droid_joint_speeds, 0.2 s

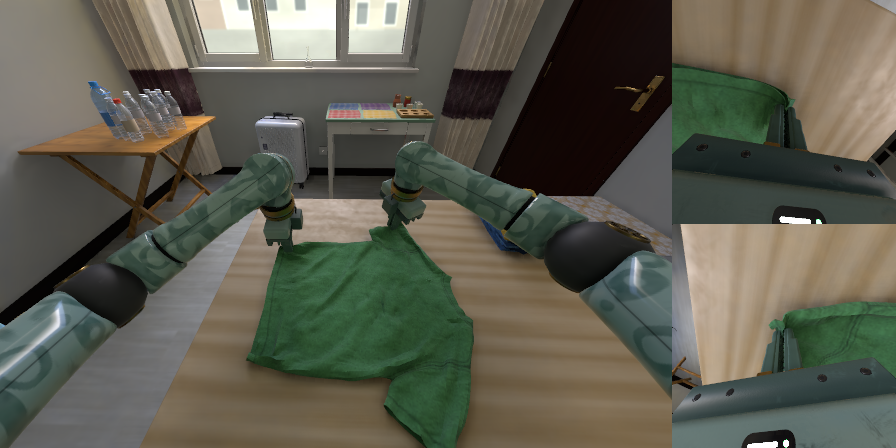R joints 98 20 -75 63 99 -103 -46, 716 -157 37, 24 1 -97, -86 -46 -22, 4. L joints 84 19 -57 83 104 -132 9, 634 118 34, 15 0 -99, 99 1 15, 4. Torso joints 163. Base. Head 0 39. Camera 237 0 425, 78 0 -63, 0 -100 0

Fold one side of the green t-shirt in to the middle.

[0.04, 0.08, 0.00, 0.16, 0.04, -0.06, 0.19, 0.96, 0.00, 0.02, 0.00, 0.06, -0.03, 0.01, 0.02, 0.97, 0.000, 0.000, 0.000, 0.00, 0.00, 0.00]
